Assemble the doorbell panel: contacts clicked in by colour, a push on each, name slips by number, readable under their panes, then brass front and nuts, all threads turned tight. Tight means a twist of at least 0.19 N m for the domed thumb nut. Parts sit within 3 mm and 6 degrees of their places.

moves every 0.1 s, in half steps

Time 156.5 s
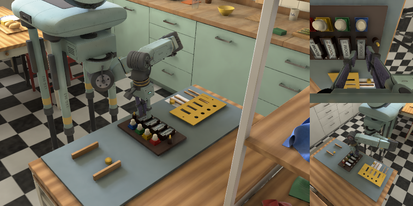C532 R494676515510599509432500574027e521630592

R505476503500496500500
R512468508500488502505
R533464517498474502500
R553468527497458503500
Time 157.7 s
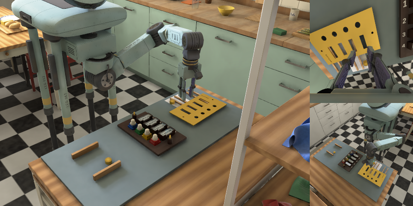C532 R540668541498600501413499451032e507628620

R570526538497442495500
R549532528499460496500
R528534514499476496500
R511534506
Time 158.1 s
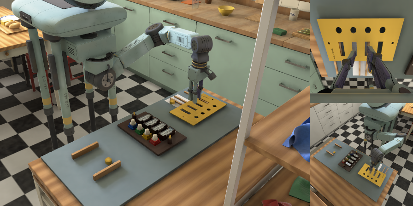C532 R550675546500600500428500430032e505630623

R504526501500498498500
R500518500
hold
hold
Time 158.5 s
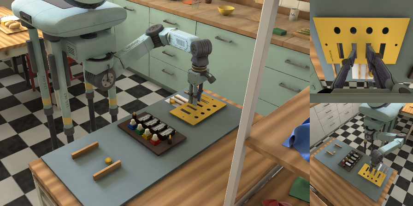C532 R550678546500600500429500430032e505631624

hold
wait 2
R502504500
R502508500
R500514500
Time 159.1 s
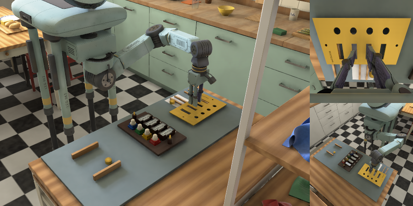C532 R550679546500600500429500430032e506632624

R500518500
R500520500
R500518500
R500514500
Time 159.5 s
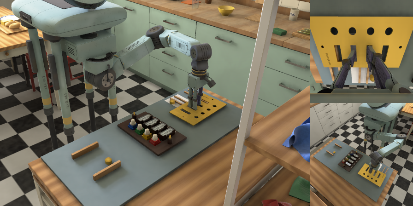C532 R550683546500600500429500430032e506633624

R500510500
hold
hold
R500500502500500500469
hold
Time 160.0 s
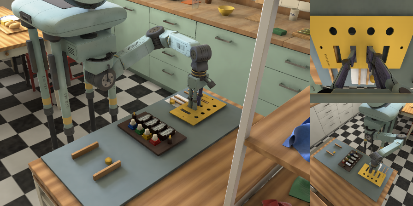C532 R550684546500600500429500430031e506634624

R500500500
hold
hold
hold
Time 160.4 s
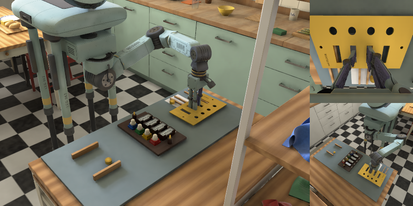C532 R550684547500600500429500430028e506634624

hold
hold
R500490500
R500476500
R500454500
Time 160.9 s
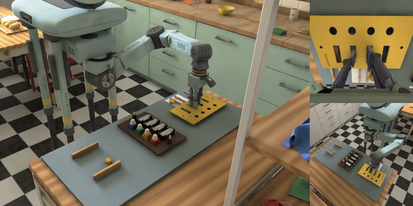C532 R550681547499600500429500430028e506633624

R498438498
R494432493498506498500
R487438487498512500500
R474462477500524500500
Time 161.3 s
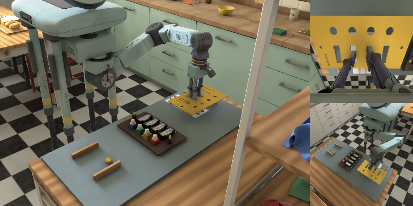C532 R548669545499600500424499435028e505628622

R464480465500534498500
R451490454500548498500
R443492445500556500500
R432496435498564500500
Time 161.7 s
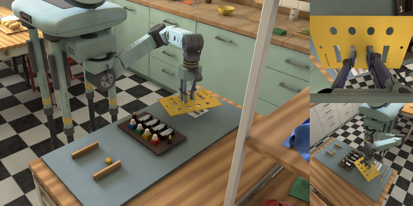C532 R537668534500600501406500467028e509628618

R428496432498568500500
R423496429498574500500
R425494429498574500500
R425494429498572500500
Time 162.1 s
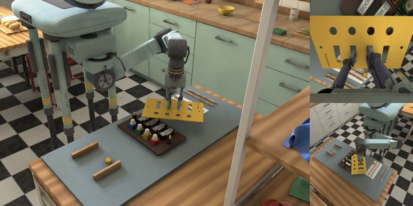C532 R521668519500600500402500522028e516630607

R428494432498568500500
R433494439498562500500
R440494444498558500500
R453496455498546500500
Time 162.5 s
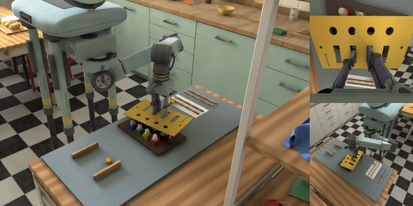C532 R508668506501600500422500563028e522631593

R464498467498534502500
R477500478498522502500
R487502488498510500500
R495504497
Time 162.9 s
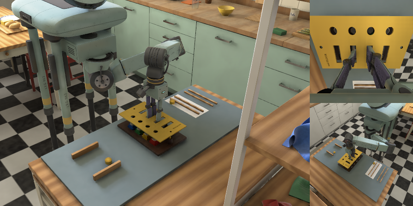C532 R503670502500600500432500573028e524633586

R498504500
R500502500498500502500
hold
hold
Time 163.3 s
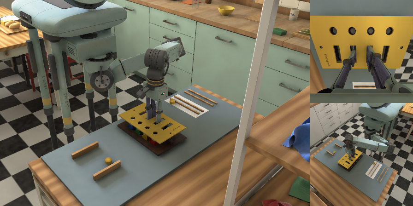C532 R503671502500600499432500573028e524634586

R500494502
hold
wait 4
R500496500
R500498500
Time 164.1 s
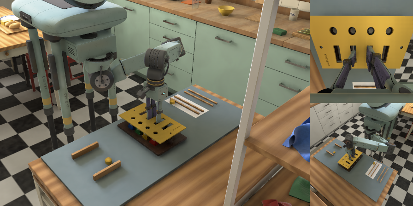C532 R503671502500600499432500573028e524634586

R498500500
R498504500
R500506500498502502500
R500506500
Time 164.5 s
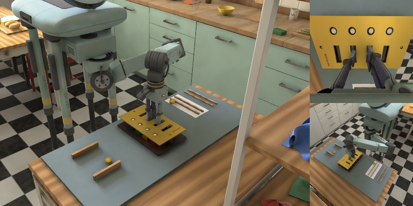C532 R503673502499600499433500574028e525635587

R500504502
R498506502
R498506500
R500506500
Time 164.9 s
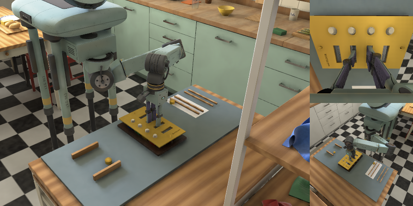C532 R503676502499600499433500574028e525636587

R500502500
R500500500
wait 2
R500494500
hold
